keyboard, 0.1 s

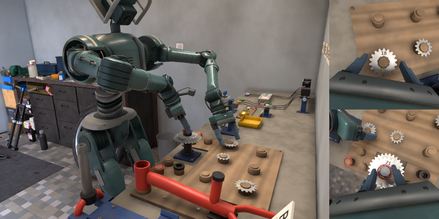R 83 351 901, 44 90 2, 3 0 -100, 42. L 273 432 956, 28 86 -42, -83 0 -56, 90. Base. Camera 469, -1 28 96, 100 3 0

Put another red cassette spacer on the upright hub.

R> f3 x5 L> f1
